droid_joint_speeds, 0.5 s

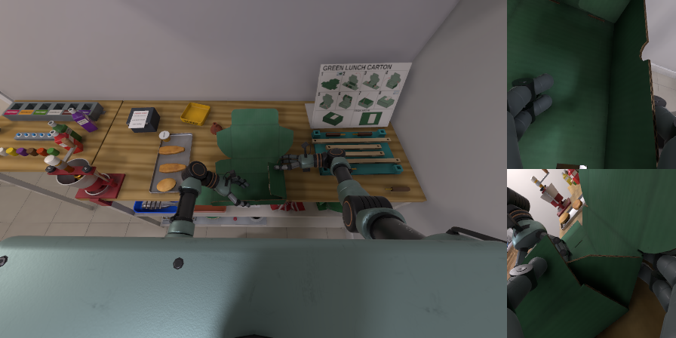R joints 26 9 38 84 -88 16, 513 -107 71, 5 97 -25, 73 -20 -65, 91, tips 0 -55 145, 12 53 147, -12 53 146. L joints -2 -4 88 45 -92 14, 379 36 38, -9 -76 -65, -95 -13 28, 82, tips 0 51 146, 12 -46 147, -12 -49 145. Torso joints 818. Base. Head 1 62. Camera 115 0 760, 47 1 -88, 1 -100 0

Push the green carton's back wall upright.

[-0.22, 0.02, 0.38, 0.05, 0.10, 0.19, 0.34, 0.000, 0.012, -0.001, 0.000, 0.002, 0.000, 0.000, 0.000, 0.000, 0.00, 0.00, 0.00, 0.00, 0.00, 0.00, 0.36, 0.000, 0.000, 0.000, 0.000, 0.000, 0.000, 0.000, 0.000, 0.000, 0.000, 0.000, 0.000, 0.000, 0.00, 0.00]
